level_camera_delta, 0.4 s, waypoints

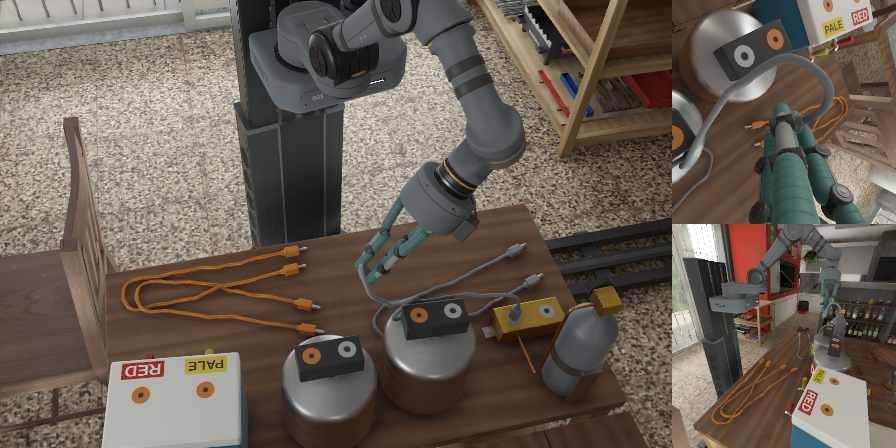R 69 922 662, -55 81 -20, -68 -58 -45, 21. Base. Camera 1265, 1 77 63, 100 -1 0

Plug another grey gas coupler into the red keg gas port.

R477542431480509517479 B500500500
